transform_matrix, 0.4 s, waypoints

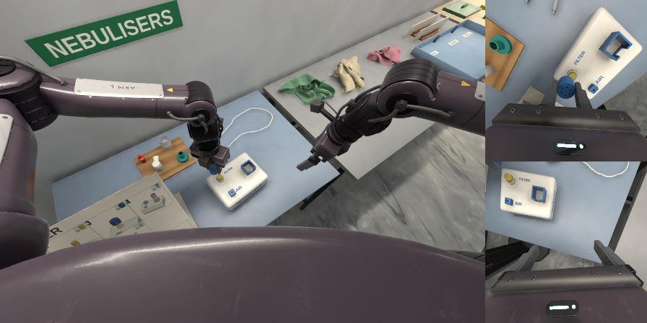R 414 -215 1041, 16 22 -96, 80 -60 0, 110. L 415 91 949, -3 2 -100, -39 -92 0, 32. Base. Camera 121 -3 1527, 48 -1 -88, -2 -100 0
right matrix: 0.581 0.797 0.164 0.414 0.767 -0.603 0.218 -0.215 0.273 -0.001 -0.962 1.041; gripper: 0.110
left matrix: 0.919 -0.393 -0.034 0.415 -0.393 -0.920 0.016 0.091 -0.038 -0.001 -0.999 0.949; gripper: 0.032
base: 0.000 0.000 0.000

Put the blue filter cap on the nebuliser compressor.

right matrix: 0.581 0.798 0.163 0.414 0.768 -0.603 0.217 -0.215 0.272 0.000 -0.962 1.040
left matrix: 0.920 -0.392 -0.026 0.407 -0.392 -0.920 0.009 0.077 -0.028 0.002 -1.000 0.934; gripper: 0.000
